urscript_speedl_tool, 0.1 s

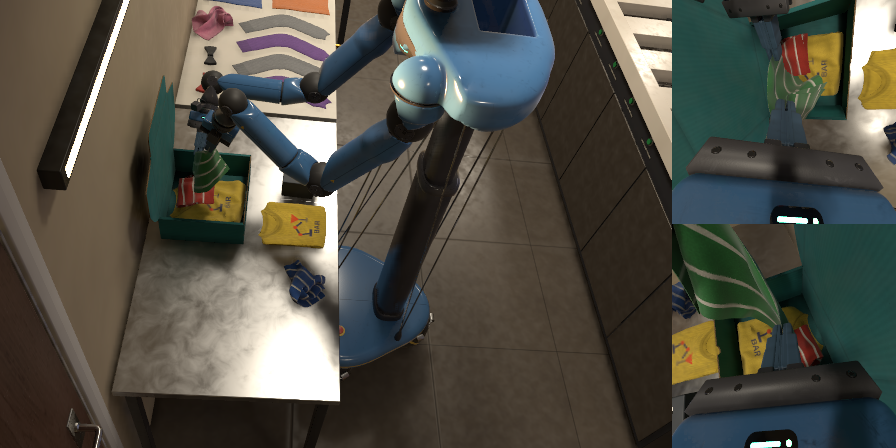R -242 1455 1370, -13 64 -75, -99 0 17, 2. L -190 1332 1284, -30 94 17, 89 34 -31, 2. Base. Camera 1653, 10 79 61, 99 -13 0

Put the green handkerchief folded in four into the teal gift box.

speedl(in_tool([0.000, 0.000, 0.000, 0.00, 0.00, 0.00]), a=5) # right
rq_move(162) # right
speedl(in_tool([0.000, 0.000, 0.000, 0.00, 0.00, 0.00]), a=5) # left
rq_move(255) # left
set_base([0.000, 0.000, 0.00])
